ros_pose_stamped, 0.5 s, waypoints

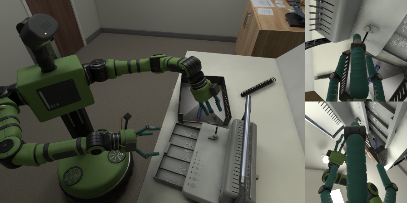R 528 287 128, 24 94 -24, -6 -23 -97, 102. L 553 548 152, 44 29 -85, 1 -95 -32, 51. Camera 922 86 722, -67 33 -67, 48 88 -5
right_pose: {position: {x: 0.5281, y: 0.2870, z: 0.1276}, orientation: {x: -0.782, y: 0.097, z: -0.076, w: 0.611}}
right_gripper: {position: 0.1016}
left_pose: {position: {x: 0.5528, y: 0.5478, z: 0.1519}, orientation: {x: -0.961, y: 0.034, z: -0.224, w: 0.157}}
left_gripper: {position: 0.0513}

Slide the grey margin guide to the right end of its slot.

finished: true
